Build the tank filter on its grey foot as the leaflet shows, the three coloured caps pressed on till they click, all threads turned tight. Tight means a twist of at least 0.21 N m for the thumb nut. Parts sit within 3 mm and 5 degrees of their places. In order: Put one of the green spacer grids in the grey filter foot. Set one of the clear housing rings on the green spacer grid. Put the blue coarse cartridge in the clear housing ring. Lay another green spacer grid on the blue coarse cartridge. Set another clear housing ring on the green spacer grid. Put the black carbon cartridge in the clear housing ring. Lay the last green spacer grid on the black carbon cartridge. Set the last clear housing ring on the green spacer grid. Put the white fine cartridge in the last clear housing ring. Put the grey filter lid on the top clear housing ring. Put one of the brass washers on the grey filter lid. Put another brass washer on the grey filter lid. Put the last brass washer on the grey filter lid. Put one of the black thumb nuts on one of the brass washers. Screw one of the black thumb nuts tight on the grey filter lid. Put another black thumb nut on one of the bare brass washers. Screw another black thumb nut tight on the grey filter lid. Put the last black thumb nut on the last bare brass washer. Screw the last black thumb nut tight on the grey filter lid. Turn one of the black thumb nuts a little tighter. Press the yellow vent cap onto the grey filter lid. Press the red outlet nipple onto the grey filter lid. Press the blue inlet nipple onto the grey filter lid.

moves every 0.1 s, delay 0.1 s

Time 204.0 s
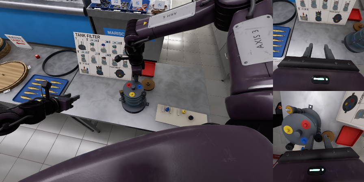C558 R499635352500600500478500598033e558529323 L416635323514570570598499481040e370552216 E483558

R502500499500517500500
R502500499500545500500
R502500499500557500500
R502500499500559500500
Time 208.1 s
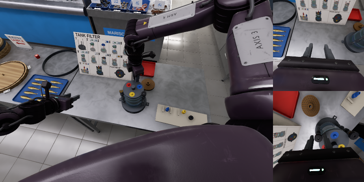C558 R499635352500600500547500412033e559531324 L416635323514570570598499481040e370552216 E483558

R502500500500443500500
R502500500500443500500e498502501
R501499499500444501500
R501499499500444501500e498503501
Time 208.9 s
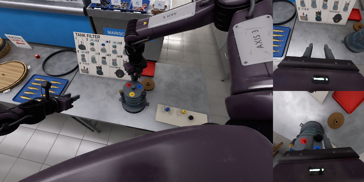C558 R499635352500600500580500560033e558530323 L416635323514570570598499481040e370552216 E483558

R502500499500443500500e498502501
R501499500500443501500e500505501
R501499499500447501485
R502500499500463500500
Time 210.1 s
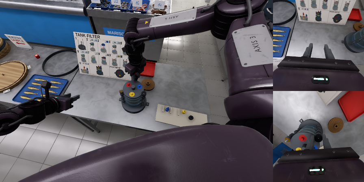C558 R499635352500600500571500570027e561536325 L416635323514570570598499481040e370552216 E483558

R501499499500556500500e500505501
R501499499500556500500e496502501
R501499499500557500500e498499500
R502499499500557500500e498499500
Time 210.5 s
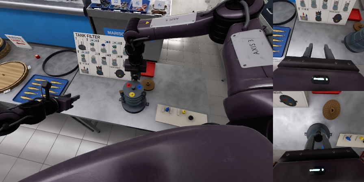C558 R499635352500600500598500481027e562540325 L416635323514570570598499481040e370552216 E483558

R502499499500556500500e498499500
R502499499500556500500e496503501
R502499499500557500500e498504501
R502499499500557500500e496502501
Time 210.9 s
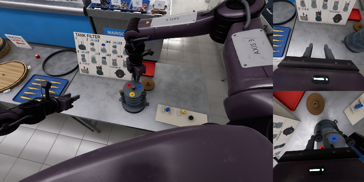C558 R499635352500600500550500413027e563539325 L416635323514570570598499481040e370552216 E483558

R502499499500557500500e497500500
R502499499500556500500e497499500
R502499499500556500500e496503501
R502499499500557500500e496502501
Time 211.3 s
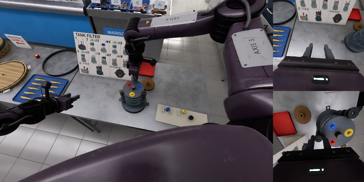C558 R499635352500600500467500406027e563539325 L416635323514570570598499481040e370552216 E483558

R502499499500557500500e495502501
R502499498500556500500e497499500
R502499498500553500510
R502499498500538500506
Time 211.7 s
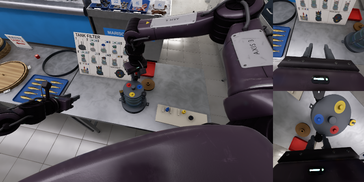C558 R499635352500600500407500463027e563540325 L416635323514571570598499481040e370552216 E483558

R502499498500521500500
R502499498500508500500
hold
hold
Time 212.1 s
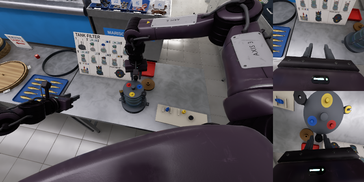C558 R499635352500600500400500491033e564542325 L416635323514570570598499481040e370552216 E483558

R500500500
hold
hold
hold
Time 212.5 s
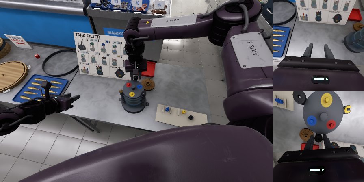C558 R499635352500600500400500491033e563542325 L416635323514570570598499481040e370552216 E483558

R502499499500478500500e495493500
R502499499500456500500
R501499499500449500500
R501500499500449500500e493489499
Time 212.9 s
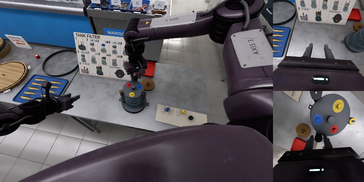C558 R499635352500600500413500451033e562540325 L416635323514570570598499481040e370552216 E483558

R501500499500449500500
R501499499500448500500
R502499499500448500500e492488498
R502499499500449500500
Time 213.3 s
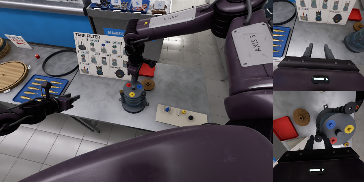C558 R498635352500600500474500404033e561535324 L416635323514570570598499481040e370552216 E483558

R501499499500448500500
R501499499500448500500e496498500
R502499499500449500500e499503501
R502500500500449501500
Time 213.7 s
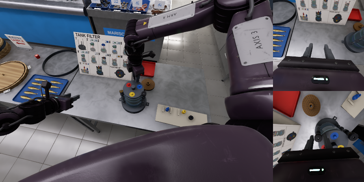C558 R499635352500600500550500413033e559531324 L416635323514570570598499481040e370552216 E483558

R501500499500448501500e497500500
R501499499500448500500e498500500
R502499499500449500500e498503501
R501499499500452500485
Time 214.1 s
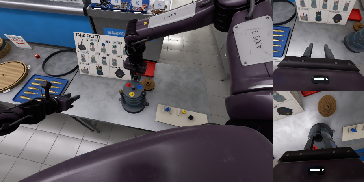C558 R499635352500600500597500474033e559530323 L416635323514570570598499481040e370552216 E483558

R501500499500470500500
hold
hold
hold
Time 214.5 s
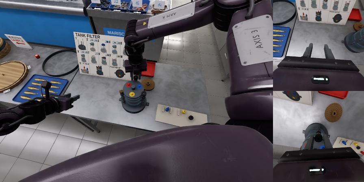C558 R499635352500600500600500510032e558529323 L416635323514570570598499481040e370552216 E483558

hold
R502499499500504500500
R501499499500524500500
R501499499501546500500
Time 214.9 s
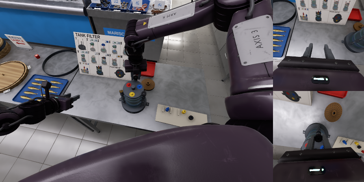C558 R499635352500600500600500503027e558530323 L416635323514570570598499481040e370552216 E483558

R502499499501555500500
R502499499500557500500
R502499499500558500500
R502499499500557500500e502512502
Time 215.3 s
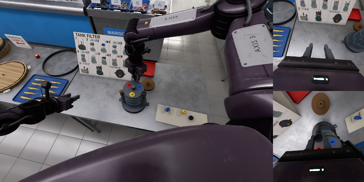C558 R499635352500600500570500429027e561536324 L416635323514570570598499481040e370552216 E483558

R502499499500551500500
R502499499500545500500e499507501
R501499499500542500500e498499500
R501499499500537500500
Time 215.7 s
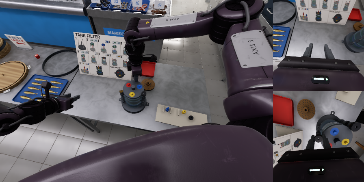C558 R499635352500600500504500400026e563540325 L416635323514570570598499481040e370552216 E483558

R501499499500524500500
R501499499500510500492
hold
hold
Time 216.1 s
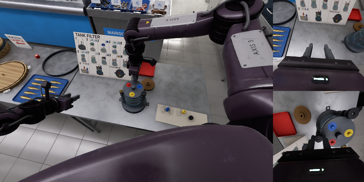C558 R499635352500600500477500403025e563540325 L416635323514570570598499481040e370552216 E483558

hold
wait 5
R501499499500516500500e498499500
R501499499500531500500e496497500
R501499499500538500500
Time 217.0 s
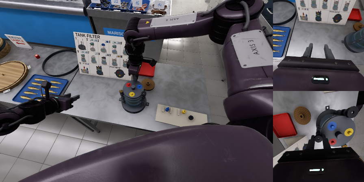C558 R499635352500600500468500405025e563540325 L416635323514570570598499481040e370552216 E483558

R501500499500539500500e498503501
R502500499500538500500e497497500
R502500499500538500500
R502499498500538500500
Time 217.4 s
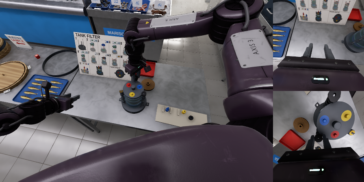C558 R499635353500600500424500435028e562539325 L416635323514570570598499481040e370552216 E483558

R501500499500535500500e500506501
R501500500500522500500
hold
hold
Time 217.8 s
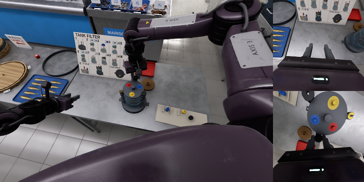C558 R498635353500600500403500475026e563541325 L416635323514570570598499481040e370552216 E483558

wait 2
R502500499500502500510
R502500499500501500508
R502500499500500500500
hold
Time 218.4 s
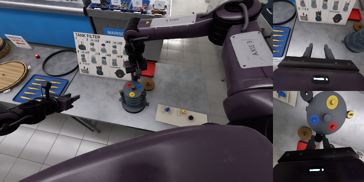C558 R499635353500600500403500476026e563541325 L416635323514570570598499481040e370552216 E483558

R501499499
hold
hold
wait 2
R501494499
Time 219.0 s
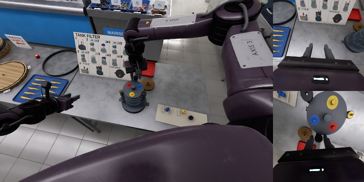C558 R499635353500600500403500476034e563541325 L416635323514570570598499481040e370552216 E483558

R502487498
R505476497e502482497
R510470494500497500504e508474494
R519480489500485500500e517482493
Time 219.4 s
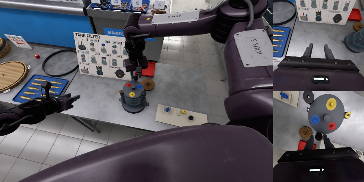C558 R499630352500600500403500476034e564537324 L416635323514570570598499481040e370552216 E483558

R529496484500472500500e527492492
R537509481500466500500e532499491
R541518479499464500500e535502489
R542522477499464500500
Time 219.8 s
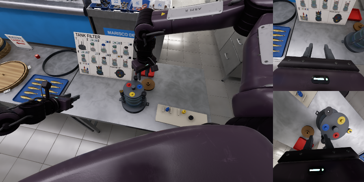C558 R511627346500600500418500443038e576532321 L416635323514570570598499481040e370552216 E483558

R542521477500464500500
R542521477500464500500
R541521476500464500500
R541521476500464500500e538522477
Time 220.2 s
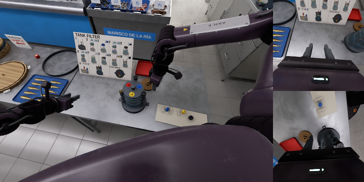C558 R529636336500600500460500408038e592535314 L416635323514570570598499481040e370552216 E483558

R542521477500464500500e539527472
R543522477500464500500e536522468
R541521477500463500500e533521465
R541521477500463500500e530518461
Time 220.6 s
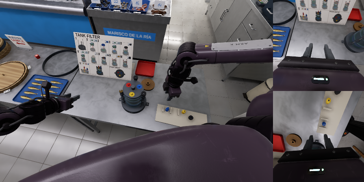C558 R547646326500600500514500401038e608545301 L416635323514571570598499481040e369552216 E483558

R541521477500464500500e526515458
R541521477501464500500
R541521477501463500500
R541521476500463500500
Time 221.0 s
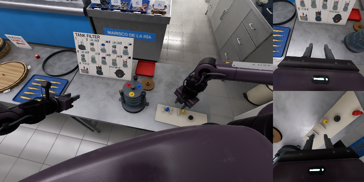C558 R565655317500600500564500423038e621552282 L416635323514570570598499481040e369552216 E483558

R540521477500465499500e511498465
R534521482501470499500e507494478
R524521486500477500500e503495490
R514518492500487500500
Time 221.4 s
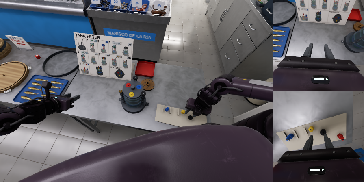C558 R581666308500600500593500464038e625552267 L416635324514570570598500481040e369552217 E483558

R505512498
R501506498500499500500
hold
hold
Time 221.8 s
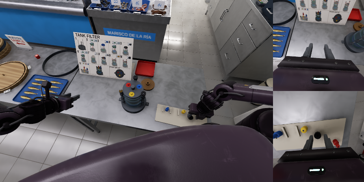C558 R585671306500600500597500475038e625552267 L416635324514571570598500481040e369552217 E483558

hold
hold
R498499500
R497499500
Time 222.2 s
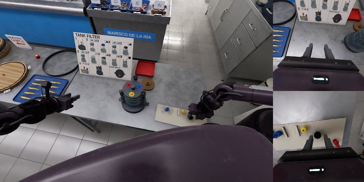C558 R585671306500600500597500475038e625552267 L416635324514570570598500481040e369552217 E483558

hold
hold
hold
R500506499
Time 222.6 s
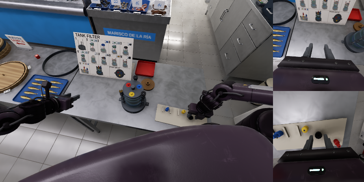C558 R585671306500600500597500475038e625552267 L416635323514571570598500481040e369552217 E483558

R499511500
R499512500
R500510499
R500505499
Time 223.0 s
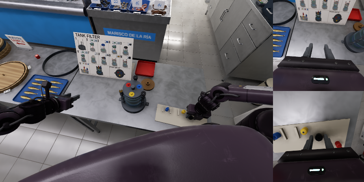C558 R584676306500600500597500475038e624553271 L416635323514571570598500481040e369552217 E483558

R500501499
hold
hold
R499499499500500500480
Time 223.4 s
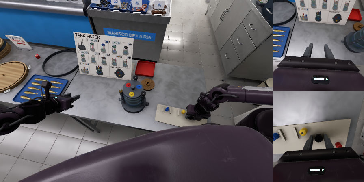C558 R584677306500600500597500475038e624553272 L416635323514570570598500481040e369552217 E483558

hold
hold
hold
hold
